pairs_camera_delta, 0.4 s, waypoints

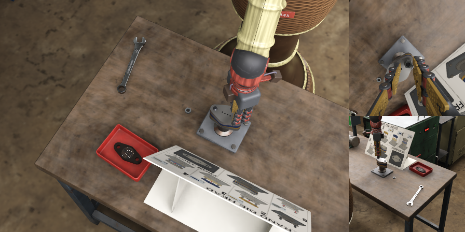R 171 -7 1335, 2 41 91, 32 86 -40, 26. Camera 1356, -2 -42 -91

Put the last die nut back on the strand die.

position x=-41 y=-29 z=-8 rotation rx=-0.4 ry=-6.3 rz=-14.9
